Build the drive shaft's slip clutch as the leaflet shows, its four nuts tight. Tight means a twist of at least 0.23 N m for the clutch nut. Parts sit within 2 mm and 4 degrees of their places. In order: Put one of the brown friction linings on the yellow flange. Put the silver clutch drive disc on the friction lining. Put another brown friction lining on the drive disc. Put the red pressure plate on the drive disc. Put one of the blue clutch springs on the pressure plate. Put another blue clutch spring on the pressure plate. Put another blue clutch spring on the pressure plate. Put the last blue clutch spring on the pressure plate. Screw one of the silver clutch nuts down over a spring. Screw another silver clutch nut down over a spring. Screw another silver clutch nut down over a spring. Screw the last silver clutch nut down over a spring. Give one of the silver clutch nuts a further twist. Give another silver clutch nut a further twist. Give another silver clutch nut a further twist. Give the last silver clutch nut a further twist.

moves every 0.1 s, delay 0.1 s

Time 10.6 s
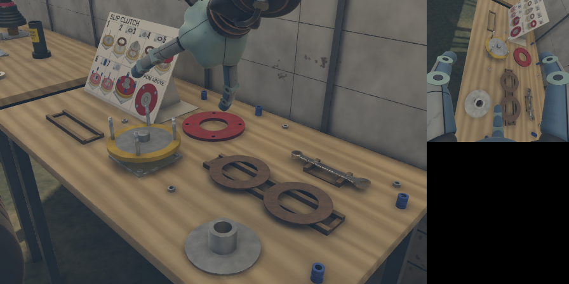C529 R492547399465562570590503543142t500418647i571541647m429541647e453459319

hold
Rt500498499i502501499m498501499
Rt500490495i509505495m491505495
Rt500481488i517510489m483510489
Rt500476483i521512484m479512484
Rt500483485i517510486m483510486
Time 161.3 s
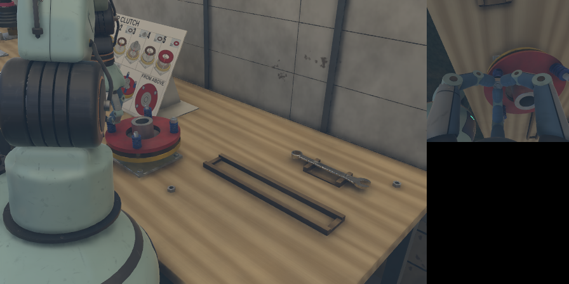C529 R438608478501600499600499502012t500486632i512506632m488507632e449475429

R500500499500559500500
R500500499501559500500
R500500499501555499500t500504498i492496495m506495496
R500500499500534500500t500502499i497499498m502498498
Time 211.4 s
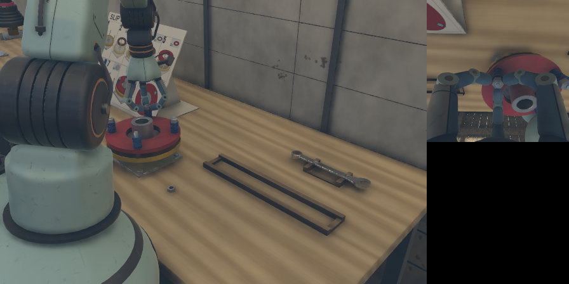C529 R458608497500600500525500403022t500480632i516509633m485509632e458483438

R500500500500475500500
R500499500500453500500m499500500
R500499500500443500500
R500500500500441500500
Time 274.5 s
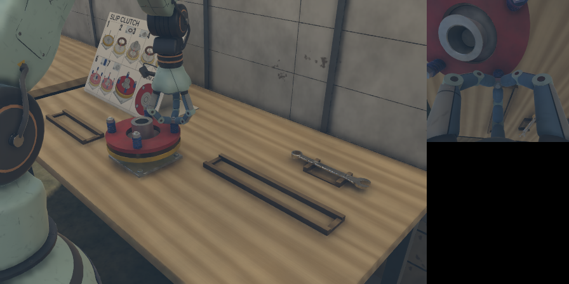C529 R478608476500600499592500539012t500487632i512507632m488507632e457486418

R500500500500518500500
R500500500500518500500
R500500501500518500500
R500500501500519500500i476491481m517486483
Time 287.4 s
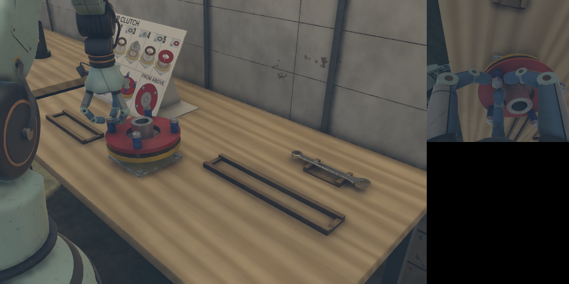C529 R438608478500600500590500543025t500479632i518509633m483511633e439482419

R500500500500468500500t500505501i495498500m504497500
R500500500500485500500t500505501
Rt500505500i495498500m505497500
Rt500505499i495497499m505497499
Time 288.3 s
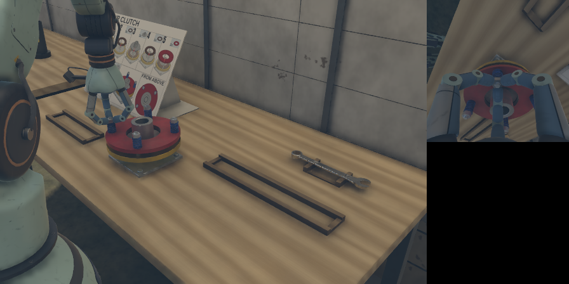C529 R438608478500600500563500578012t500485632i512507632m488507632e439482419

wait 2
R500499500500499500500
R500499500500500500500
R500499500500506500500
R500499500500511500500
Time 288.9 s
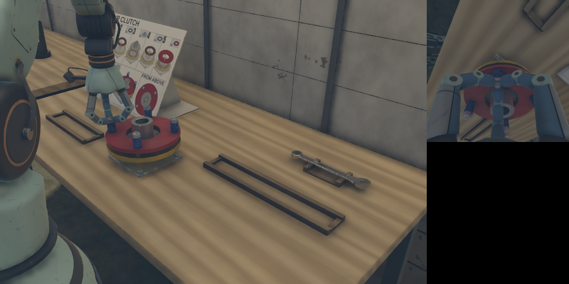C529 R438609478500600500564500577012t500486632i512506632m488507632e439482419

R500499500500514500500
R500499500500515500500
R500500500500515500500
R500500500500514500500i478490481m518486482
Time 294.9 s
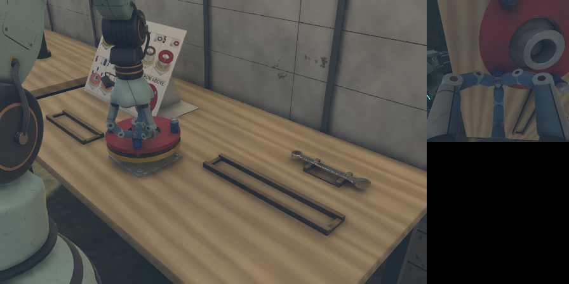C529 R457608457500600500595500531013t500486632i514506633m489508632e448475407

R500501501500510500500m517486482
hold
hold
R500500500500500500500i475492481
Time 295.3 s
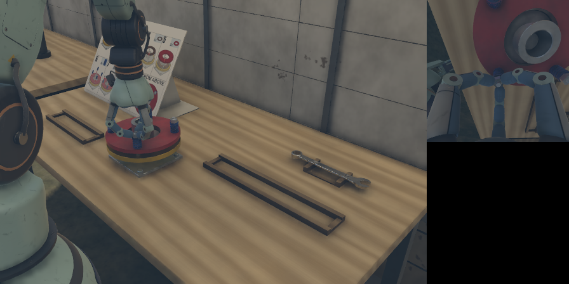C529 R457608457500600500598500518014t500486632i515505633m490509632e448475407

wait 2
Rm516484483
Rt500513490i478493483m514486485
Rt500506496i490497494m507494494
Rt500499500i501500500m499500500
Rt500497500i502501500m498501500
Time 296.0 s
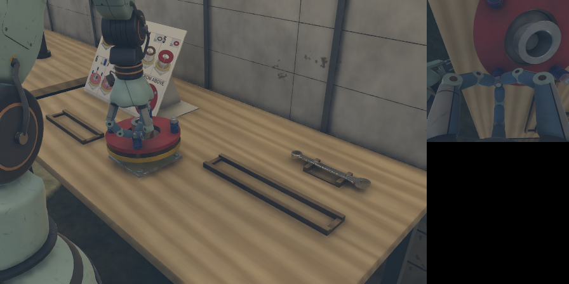C529 R457608457500600500598500518013t500486632i515505633m490509632e448475407

Rt500495500i504503500m496502500
Rt500493500i505505500m492503500
Rt500496500i502504500m493501500
hold
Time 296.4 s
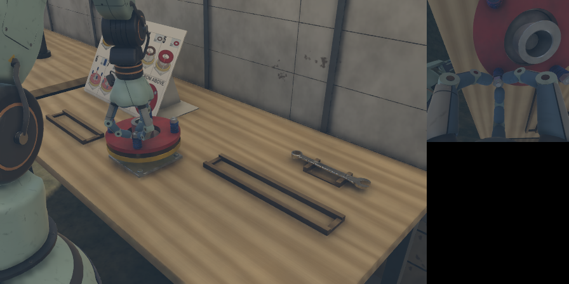C529 R457608457500600500598500518022t500480632i519508633m486511632e448475407

Rt500497500i501502500m496501500
R500493501501500500500t500488502i512508504m487507505
R500484501502501499500t500484509i518511512m481510513
R500475499505501498500t500477513i517510511m483509511
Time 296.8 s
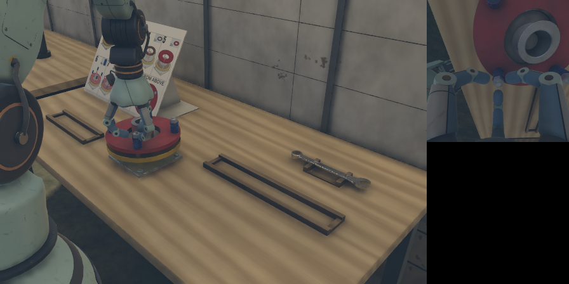C529 R457607457500600501598500518035t500475633i522512634m478513633e447474406

R499468498507500498500i513508508m486507508
R499463499509499498500
R500463499509500498500t500497502
R500464499509500498500m499501501
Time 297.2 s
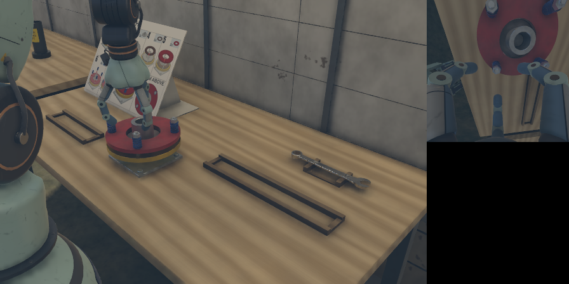C529 R457594457503599511598495517078t500452646i541523646m459523646e444467393

R500464499509500498500
R500463499509500498500
R500465499508500498500
R500470500507500498500
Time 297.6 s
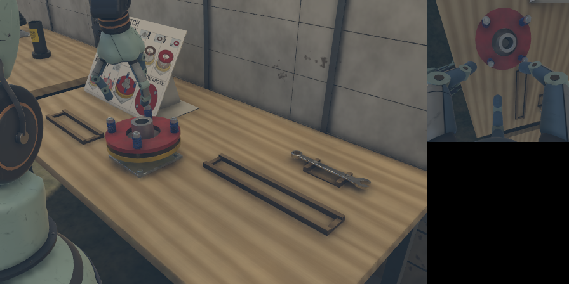C529 R457578457507597524598489516081t500451647i542524646m458524647e440461377

R500478500506500498500
R500487500
hold
hold
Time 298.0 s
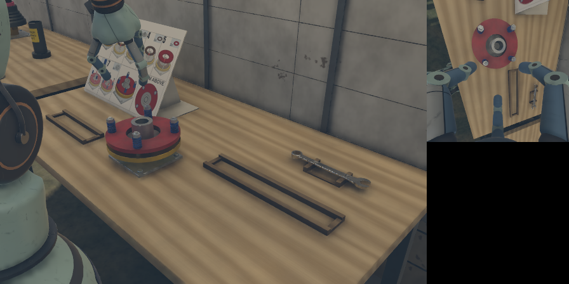C529 R457567457510594533598485515081t500451647i542524646m458524647e438459366

hold
hold
hold
hold
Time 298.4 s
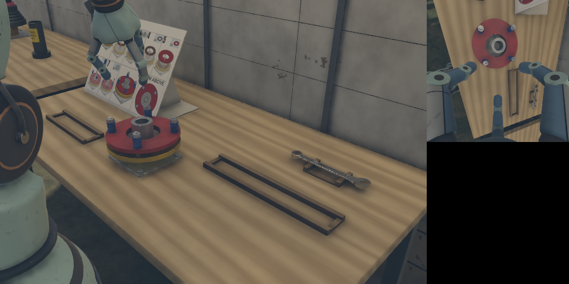C529 R457567457510594532598485515081t500451647i542524646m458524647e438459366

hold
hold
hold
hold
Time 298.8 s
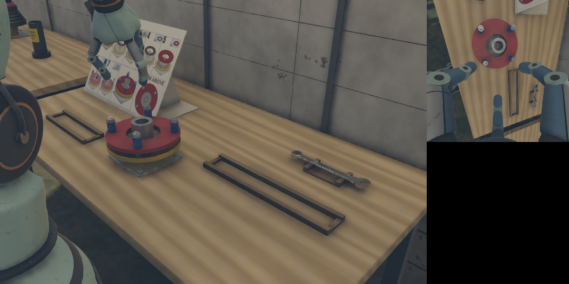C529 R457567457510594532598485515081t500451647i542524646m458524647e438459366

hold
hold
hold
hold
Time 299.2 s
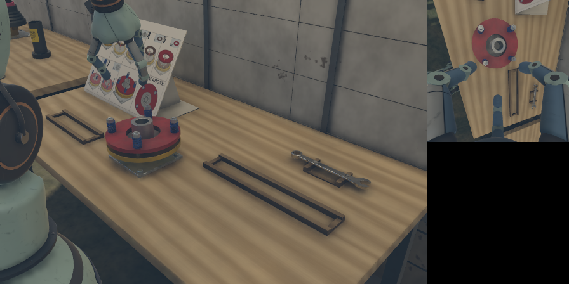C529 R457567457510594532598485515081t500451647i542524646m458524647e438459367

done
